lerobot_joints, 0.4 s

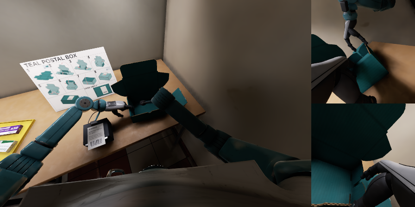R joints 30 8 -46 108 -13 -100 58, 475 -80 930, 8 -3 -100, 95 -29 8, 74, tips 14 3 126, 21 88 128, 4 96 126. L joints 29 36 -36 90 88 -55 -59, 461 134 876, 9 -30 -95, -28 91 -31, 37, tips 15 -12 125, 15 -90 124, 6 -39 67. Torso joints 369. Base. Head -6 54. Camera 121 -7 1416, 59 -6 -81, -10 -99 0
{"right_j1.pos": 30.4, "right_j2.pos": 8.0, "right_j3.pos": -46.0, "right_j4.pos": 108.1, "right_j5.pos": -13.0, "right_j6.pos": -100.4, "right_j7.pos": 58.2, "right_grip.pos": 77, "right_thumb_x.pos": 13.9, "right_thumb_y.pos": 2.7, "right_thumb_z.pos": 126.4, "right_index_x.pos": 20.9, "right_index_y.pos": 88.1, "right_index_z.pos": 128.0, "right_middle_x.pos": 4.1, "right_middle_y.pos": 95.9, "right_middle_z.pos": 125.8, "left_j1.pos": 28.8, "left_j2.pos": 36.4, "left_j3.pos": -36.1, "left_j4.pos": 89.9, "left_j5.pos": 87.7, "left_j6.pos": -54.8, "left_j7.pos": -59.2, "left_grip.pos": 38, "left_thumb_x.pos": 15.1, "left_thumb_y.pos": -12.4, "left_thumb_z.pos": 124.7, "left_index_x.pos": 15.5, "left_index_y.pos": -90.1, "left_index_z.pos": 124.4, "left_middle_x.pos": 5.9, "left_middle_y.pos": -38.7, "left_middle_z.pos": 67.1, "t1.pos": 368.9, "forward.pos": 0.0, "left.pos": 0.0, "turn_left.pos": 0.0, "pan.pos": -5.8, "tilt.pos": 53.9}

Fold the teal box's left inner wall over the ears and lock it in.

{"right_j1.pos": 30.1, "right_j2.pos": 8.2, "right_j3.pos": -46.5, "right_j4.pos": 107.9, "right_j5.pos": -14.4, "right_j6.pos": -99.4, "right_j7.pos": 59.1, "right_grip.pos": 100, "right_thumb_x.pos": 16.0, "right_thumb_y.pos": -21.4, "right_thumb_z.pos": 119.7, "right_index_x.pos": 21.0, "right_index_y.pos": 106.6, "right_index_z.pos": 124.0, "right_middle_x.pos": 4.1, "right_middle_y.pos": 107.1, "right_middle_z.pos": 124.8, "left_j1.pos": 29.3, "left_j2.pos": 35.3, "left_j3.pos": -37.8, "left_j4.pos": 87.2, "left_j5.pos": 87.3, "left_j6.pos": -56.4, "left_j7.pos": -63.4, "left_grip.pos": 23, "left_thumb_x.pos": 15.1, "left_thumb_y.pos": -12.3, "left_thumb_z.pos": 124.7, "left_index_x.pos": 17.0, "left_index_y.pos": -52.7, "left_index_z.pos": 121.1, "left_middle_x.pos": 4.9, "left_middle_y.pos": -52.6, "left_middle_z.pos": 81.6, "t1.pos": 368.6, "forward.pos": 0.0, "left.pos": 0.0, "turn_left.pos": 0.0, "pan.pos": -5.8, "tilt.pos": 53.9}
